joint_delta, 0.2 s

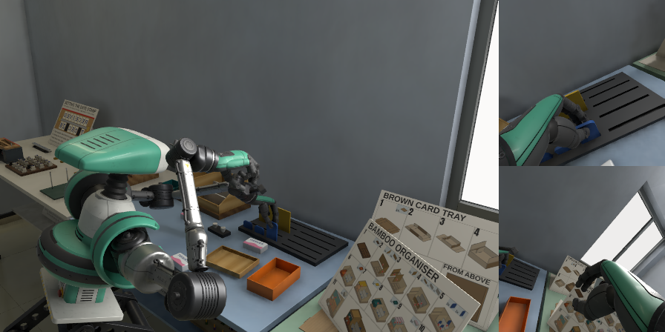R joints 121 82 -34 134 87 -95 48, 400 -268 1164, 50 1 -87, 87 0 50, 18, tips 15 30 124, 24 63 125, 7 63 125, -10 41 66, -21 39 59. L joints 84 24 -58 90 32 -81 75, 689 35 839, 16 -27 -95, -95 -29 -8, 1, tips 15 -39 125, 24 -55 126, 6 -55 125, -11 -42 56, -22 -42 51. Torso joints 114. Base. Camera -158 -1230 1605, 48 81 -33, 86 -50 1

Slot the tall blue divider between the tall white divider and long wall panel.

R500500500500500500500501t500501500m500499500r500500500l500500500 L506498504499504493496499t501486495i498508497m500506497r500500500l500500500 B500500500
